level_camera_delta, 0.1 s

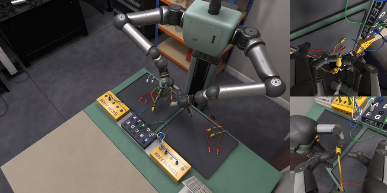R 147 1112 785, 27 68 -68, -93 36 -1, 36, tips 0 -28 129, 23 101 131, 0 26 131, -23 101 130. L 156 1146 768, -59 75 30, -78 -44 -45, 6, tips 0 14 127, 23 -78 145, 0 -10 130, -23 -78 145. Base. Camera 1271, -1 81 59, 100 1 0

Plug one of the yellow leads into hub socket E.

R498501499t500500500i500502498m500500500r500501499 L500501499500500500494t500484490i500500500m500525481r500500500 B500500500
